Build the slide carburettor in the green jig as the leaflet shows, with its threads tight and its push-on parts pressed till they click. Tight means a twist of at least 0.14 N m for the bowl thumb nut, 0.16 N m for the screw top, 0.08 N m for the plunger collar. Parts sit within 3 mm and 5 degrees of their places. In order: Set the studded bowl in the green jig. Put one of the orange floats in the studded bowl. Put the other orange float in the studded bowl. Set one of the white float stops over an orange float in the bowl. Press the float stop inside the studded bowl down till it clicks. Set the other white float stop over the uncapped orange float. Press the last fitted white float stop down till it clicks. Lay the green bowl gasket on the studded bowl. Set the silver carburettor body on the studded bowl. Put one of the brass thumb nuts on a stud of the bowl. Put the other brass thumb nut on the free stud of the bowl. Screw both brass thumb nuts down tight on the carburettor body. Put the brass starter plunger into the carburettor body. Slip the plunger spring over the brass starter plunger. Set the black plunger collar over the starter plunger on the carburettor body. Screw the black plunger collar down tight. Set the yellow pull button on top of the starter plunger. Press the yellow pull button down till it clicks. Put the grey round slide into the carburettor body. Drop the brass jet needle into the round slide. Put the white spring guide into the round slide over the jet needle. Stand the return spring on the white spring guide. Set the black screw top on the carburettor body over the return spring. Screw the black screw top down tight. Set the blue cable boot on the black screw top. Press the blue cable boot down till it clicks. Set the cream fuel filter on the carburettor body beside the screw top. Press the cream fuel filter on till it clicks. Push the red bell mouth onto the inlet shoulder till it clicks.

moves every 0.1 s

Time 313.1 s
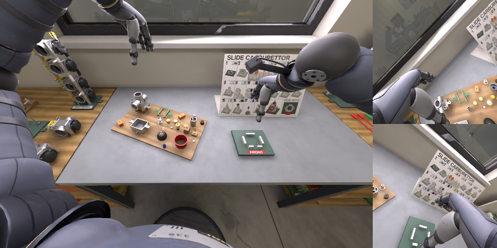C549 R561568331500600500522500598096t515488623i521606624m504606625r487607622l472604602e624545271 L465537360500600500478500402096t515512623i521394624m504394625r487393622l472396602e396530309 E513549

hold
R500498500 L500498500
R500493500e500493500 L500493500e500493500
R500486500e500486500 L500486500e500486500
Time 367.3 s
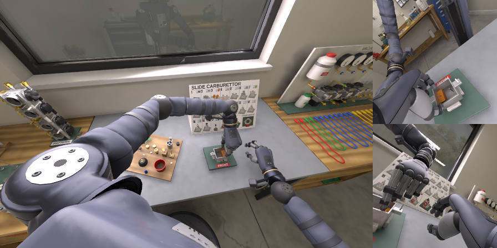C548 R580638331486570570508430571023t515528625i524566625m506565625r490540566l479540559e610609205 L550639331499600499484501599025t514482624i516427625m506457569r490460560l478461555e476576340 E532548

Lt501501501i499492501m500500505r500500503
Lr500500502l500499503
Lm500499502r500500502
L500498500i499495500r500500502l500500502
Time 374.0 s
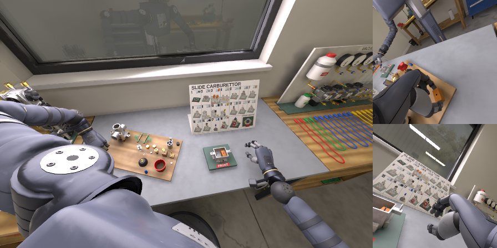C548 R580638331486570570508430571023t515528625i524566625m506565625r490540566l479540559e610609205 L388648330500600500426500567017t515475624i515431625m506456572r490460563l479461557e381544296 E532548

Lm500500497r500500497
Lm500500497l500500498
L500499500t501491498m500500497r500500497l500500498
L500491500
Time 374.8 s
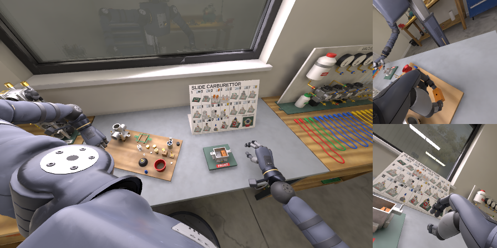C548 R580638331486570570508430571023t515528625i524566625m506565625r490540566l479540559e610609205 L393639330500600500427500568016t515475624i515430625m506456565r490459557l478459552e379540291 E532548

L550490500500507500500
L556495500500508500500
L557495500499508499500m500499499r499499499
L557495500499507499500
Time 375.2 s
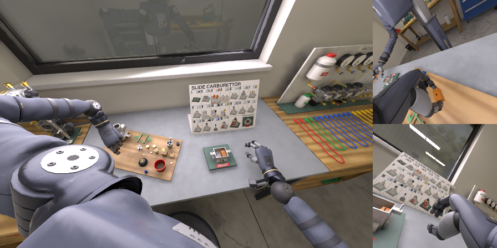C548 R580638331486570570508430571023t515528625i524566625m506565625r490540566l479540559e610609205 L412636330499600500434499575017t515475624i515430625m506455563r490458557l478458551e380540294 E532548

L556495499500507500500
L556495499500507500500
L557495500500507499500
L557495500500507499500
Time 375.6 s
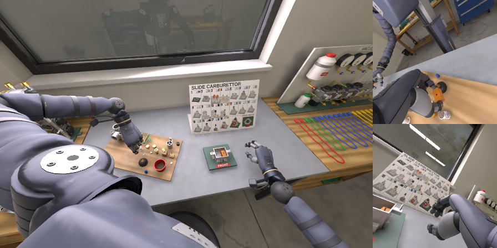C548 R580638331486570570508430571023t515528625i524566625m506565625r490540566l479540559e610609205 L440633330500600500443500582017t515475624i515430625m506455563r490458556l478458551e383546303 E532548

L557495500500507500500
L556495500500507500500
L556495499500508499500
L556495499500508499500
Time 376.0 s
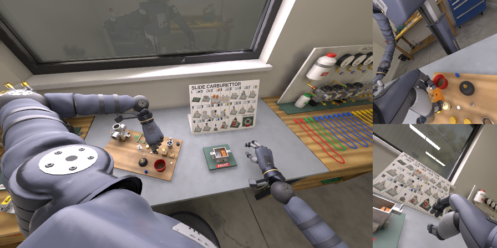C548 R580638331486570570508430571023t515528625i524566625m506565625r490540566l479540559e610609205 L461632330499600500451500587017t515475624i515430625m506455563r490458556l478458551e393556317 E532548

L557495499500507500500e536519535
L557495500501507500500
L557495500501507500500
L556495499500507499500
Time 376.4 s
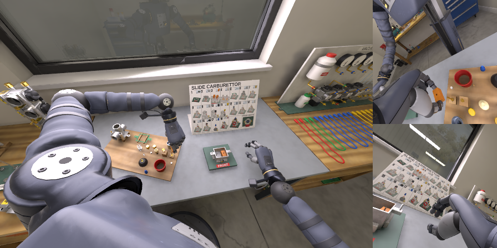C548 R580638331487570570508430571023t515528625i524566625m506565625r490540566l479540559e610609205 L488629330499600500462499593017t515475624i515430625m506455563r490458556l478458551e410564331 E532548

L556495500500507499500
L556495500500507499500e554510523
L556495500500507500500e557507520
L556494500500507500500e560505516
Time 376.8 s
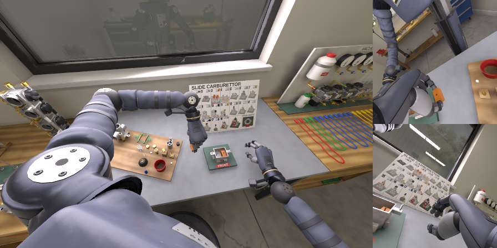C548 R580638331487570570508430571023t515528625i524566625m506565625r490540566l479540559e610609205 L509628330500600500471500596017t515475624i515430625m506455563r490458556l478458551e433569341 E532548

L556495499500508500500
L554496499501508499500
L550499499501508499500
L538511499
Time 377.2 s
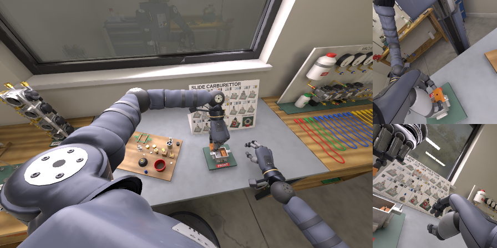C548 R580638331486570570508430571023t515528625i524566625m506565625r490540566l479540559e610609205 L535626330500600500484500599017t515475624i515430625m506455563r490458556l478458551e458571344 E532548

L524522500500502500500
L510524500
L502518500e504505498
L499510500
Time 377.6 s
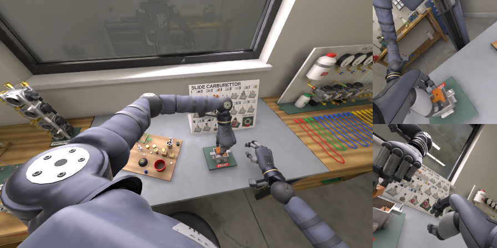C548 R580638331486570570508430571023t515528625i524566625m506565625r490540566l479540559e610609205 L541634329499600500486500599017t515475624i515430625m506455563r490458556l478458551e466575342 E532548

hold
L500500500
hold
hold
L500501501499500501500
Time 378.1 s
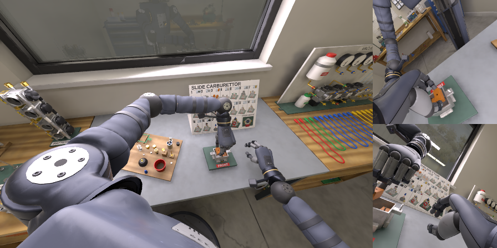C548 R580638331486570570508430571023t515528625i524566625m506565625r490540566l479540559e610609205 L541635329500600500486500599017t515475624i515430625m506455563r490458556l478458551e466575342 E532548

L500502501498499502500
L500504500499499502500
L500506500499500502500
L500508500
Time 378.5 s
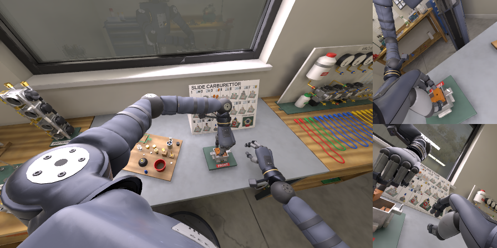C548 R580638331486570570508430571023t515528625i524566625m506565625r490540566l479540559e610609205 L541637330497600498485501599017t515475624i515430625m506455563r490458556l478458551e467576342 E532548

L500507500
L500504500
hold
L500500500
hold
Lt500494499i501507499r500499500
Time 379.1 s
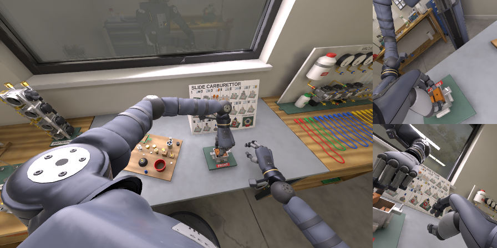C548 R580638331486570570508430571023t515528625i524566625m506565625r490540566l479540559e610609205 L541639330497600498485502599017t515475624i515430625m506455563r490458556l478458551e468577341 E532548

Lt500498500i500502500r500499500
Lt500501500i500499500r500501500
Lt500502500i500498500r500501500
Lt500503500i500497500
Lt500504500i500496500
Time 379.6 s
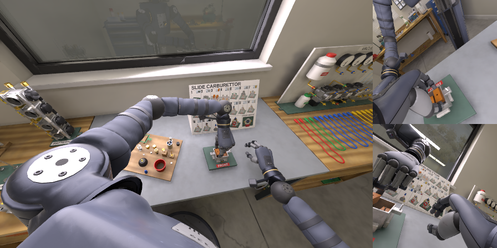C548 R580638331486570570508430571023t515528625i524566625m506565625r490540566l479540559e610609205 L541639330497600498485502599021t515477624i515428625m506455563r490458556l478458551e468577341 E532548

Lt500505500m500501505r500500503l500502504
Lm500502507r500501504l500501503
Lm500502507r500501507l501502506
Lm500500506l501500503
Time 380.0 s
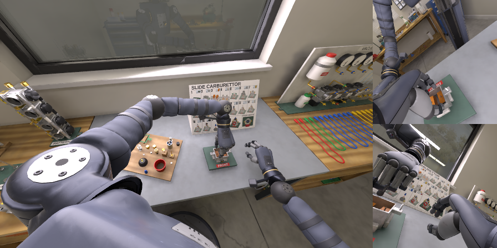C548 R580638331486570570508430571023t515528625i524566625m506565625r490540566l479540559e610609205 L541639330497600498485502599026t515481624i515425625m506457569r490459561l478460555e468577341 E532548

Lm500500505r500501504l500500503
Lr500500502l500500502
Lr500500502
L500498500
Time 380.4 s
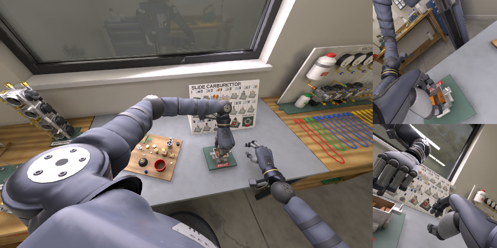C548 R580638331486570570508430571023t515528625i524566625m506565625r490540566l479540559e610609205 L541639330497600498485502599026t515482624i515424625m506457574r490460565l478460558e468577341 E532548

L500497500l501500501
L500497500
hold
Ll500501501
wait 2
Lt500504501i500495501
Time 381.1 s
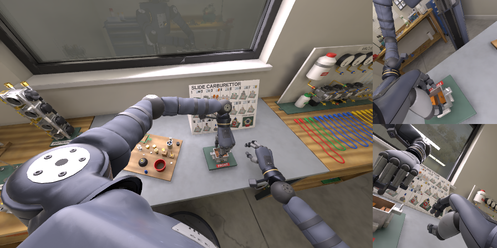C548 R580638331486570570508430571023t515528625i524566625m506565625r490540566l479540559e610609205 L541638330497600498485502599026t515482624i515424625m506457574r490460566l479461560e468577342 E532548

Lt500513501i500486501
Lt500522500i500477499
Lt500525498i500476497
Lt500519497
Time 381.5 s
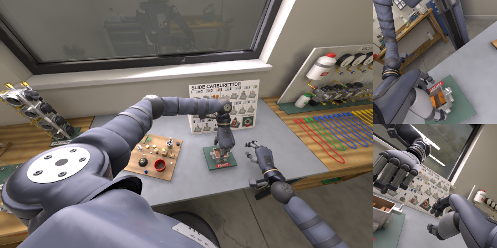C548 R580638331486570570508430571023t515528625i524566625m506565625r490540566l479540559e610609205 L541638330497600498485502599058t515502625i515402625m506457574r490460566l479461560e468577342 E532548

hold
hold
hold
hold
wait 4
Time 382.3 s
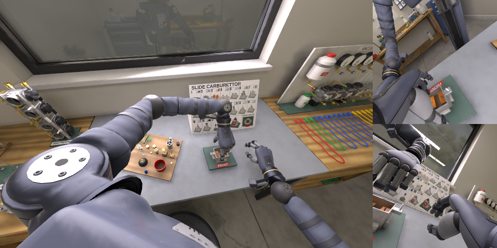C548 R580638331486570570508430571023t515528625i524566625m506565625r490540566l479540559e610609205 L541638330497600498485502599072t515512623i515395624m506457574r490460566l479461560e468577342 E532548

L500492500t500487502i500513502
L499485500t500483501i500518497
L494482499500498500500t500484497i500516495
L487483497500496500500t500488491i500513485
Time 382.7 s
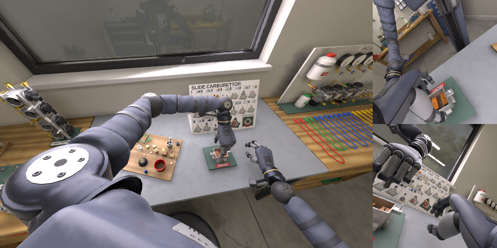C548 R580638331486570570508430571023t515528625i524566625m506565625r490540566l479540559e609609205 L541634330497600498485502599050t515499624i515411623m506457574r490460566l479461560e466575342 E532548

L481487497500493499500t501488484i501511486
L476492497500490499500t501491486i502511489
L471499496500487500500t501489491i502510496e459495501
L468503496500485500500t501489496i501510499
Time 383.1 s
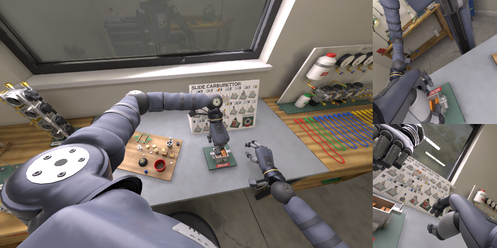C548 R580638331486570570508430571023t515528625i524566625m506565625r490540566l479540559e610609205 L531629328498600498470501595027t516484608i517427607m506457574r490460566l479461560e452573343 E532548

L465504495500484499500t501490499i500505500
L463505494500484499500t501491499i500505500
L462505494499484499500t500501499i501503499
L463505495499484499500t500493497i502512495m500500498r500500498l500499498
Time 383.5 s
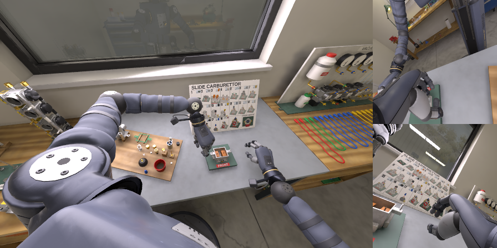C548 R580638331486570570508430571023t515528625i524566625m506565625r490540566l479540559e610609205 L518631326499600498451501587013t517473606i517433608m506457574r490460566l479461560e430572339 E532548

L463505495500484499500t500501500i500502500m500500501r500500501l501500500
L463505495500484500500t500499501m500500501r500500501
L462505494500484500500t501500500i500500501m500500501r500500501l500500501
L463505494500484499500t501488496i502511495m500500497r500500498l500499498
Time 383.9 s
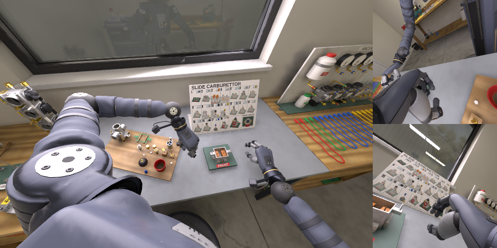C548 R580638331486570570508430571023t515528625i524566625m506565625r490540566l479540559e610609205 L500634324501600498430502571010t517472606i518437607m506457574r490460566l479461560e410567330 E532548

L466507495500485499500t501499501i500498501m500499500r500501500l500499500
L470508496500486499500i499495502m500500501r500500501l500500501
L476512497500489500500t500505502r500500501
L482516497500492500500
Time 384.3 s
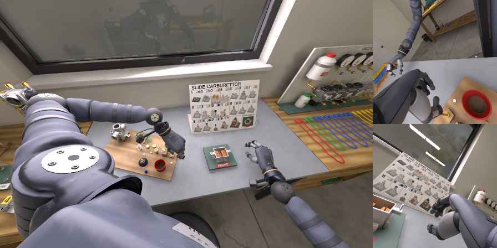C548 R580638331486570570508430571023t515528625i524566625m506565625r490540566l479540559e610609205 L487637322503600499417503555009t518470606i518436607m506457574r490460566l479461560e397561320 E532548

L488521498
L493523499
L497521500
L499516500500500500500
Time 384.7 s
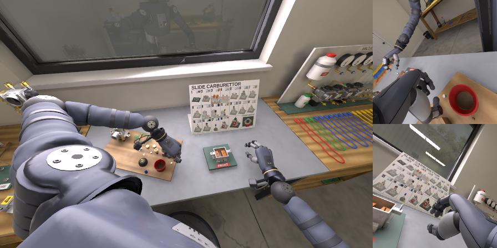C548 R580638331486570570508430571023t515528625i524566625m506565625r490540566l479540559e610609205 L483645321503600499415503553009t518470606i518436607m506457574r490460566l478461560e396562319 E532548

L500508500
hold
hold
hold
hold
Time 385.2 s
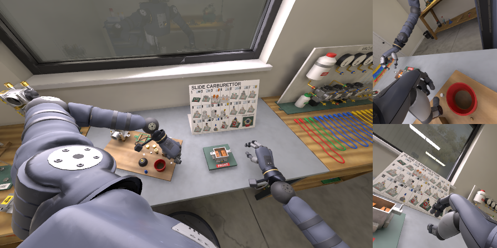C548 R580638331486570570508430571023t515528625i524566625m506565625r490540566l479540559e610609205 L483648321503600499415503552009t518470606i518436607m506457574r490460566l478461560e396563320 E532548

L499506497
L497513494
L498515495
L499513499
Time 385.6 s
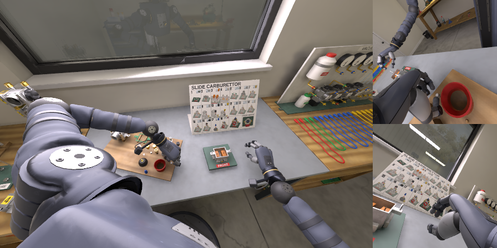C548 R580638331486570570508430571023t515528625i524566625m506565625r490540566l479540559e610609205 L483652320503600498415503552009t518470606i518436607m506457574r490460566l478461560e397564320 E532548

L500508500
L500503500
hold
hold
Lt500495500i501505500
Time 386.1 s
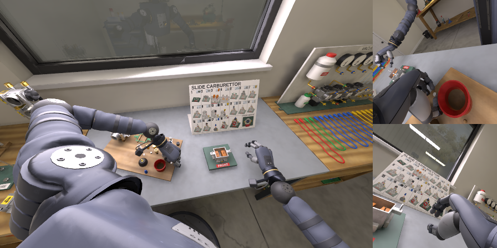C548 R580638331486570570508430571023t515528625i524566625m506565625r490540566l479540559e610609205 L483655320503600498415503552009t518470606i518436607m506457574r490460566l478461560e397566320 E532548

hold
hold
Li500505500
hold
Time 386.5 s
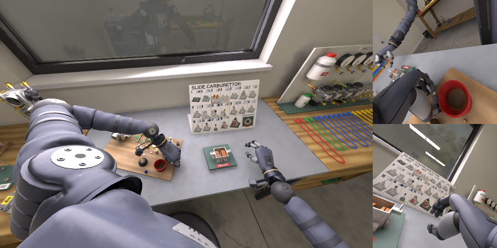C548 R580638331486570570508430571023t515528625i524566625m506565625r490540566l479540559e610609205 L483655320503600498415503552002t518465606i519441608m506457574r490460566l478461560e397565320 E532548

Lt499499500i500505500
Lt500498500i501505500
Lt500500499i500501499l501500499
Li500501499m500500497r500500497l501500498
